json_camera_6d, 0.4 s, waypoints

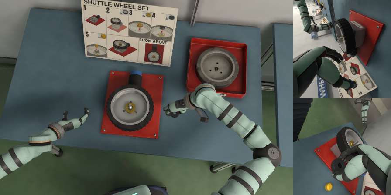R 117 62 1236, 1 31 95, -100 1 1, 30, tips 13 18 104, 21 61 105, 5 60 105. L -281 58 1189, -5 -59 81, -100 7 -1, 64, tips 13 -1 104, 17 -78 105, 4 -77 105. Base. Camera 1324, 0 -33 -95
{"right": {"position": [0.117, 0.062, 1.236], "rotation": [0.005, 0.950, -0.312, -1.000, 0.007, 0.006], "gripper": 0.030, "thumb": [0.013, 0.018, 0.104], "index": [0.021, 0.061, 0.105], "middle": [0.005, 0.060, 0.105]}, "left": {"position": [-0.281, 0.058, 1.189], "rotation": [0.046, 0.805, 0.591, -0.998, 0.068, -0.015], "gripper": 0.064, "thumb": [0.013, -0.001, 0.104], "index": [0.017, -0.078, 0.105], "middle": [0.004, -0.077, 0.105]}, "base": [0.000, 0.000, 0.000]}

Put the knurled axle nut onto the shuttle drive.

{"right": {"position": [0.064, 0.043, 1.209], "rotation": [0.254, 0.916, -0.311, -0.967, 0.242, -0.076], "gripper": 0.016, "thumb": [0.015, 0.039, 0.098], "index": [0.019, 0.050, 0.102], "middle": [0.005, 0.050, 0.101]}, "left": {"position": [-0.282, 0.058, 1.190], "rotation": [0.047, 0.805, 0.591, -0.998, 0.068, -0.014], "gripper": 0.064, "thumb": [0.013, -0.001, 0.104], "index": [0.017, -0.078, 0.105], "middle": [0.004, -0.077, 0.105]}, "base": [0.000, -0.001, 0.000]}
